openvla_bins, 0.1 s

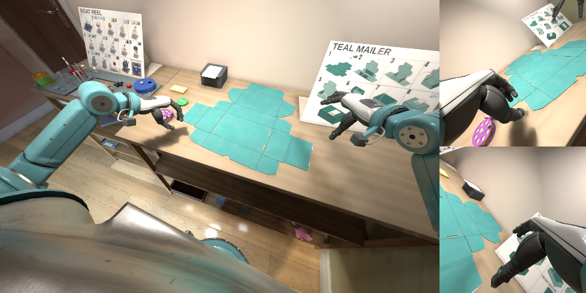R 347 -87 464, -1 21 98, -4 -98 21, 96, tips 15 -12 123, 21 106 124, 4 106 125. L -160 -87 530, 32 53 78, -58 77 -28, 28, tips 15 -26 124, 21 -68 125, 4 -68 125. Base. Camera 1273, 0 -58 -81

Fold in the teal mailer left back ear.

128 132 133 128 128 128 255 128 128 128 128 128 128 128 128 128 128 132 134 128 128 128 74 128 128 128 128 128 128 128 128 128 128 128 128
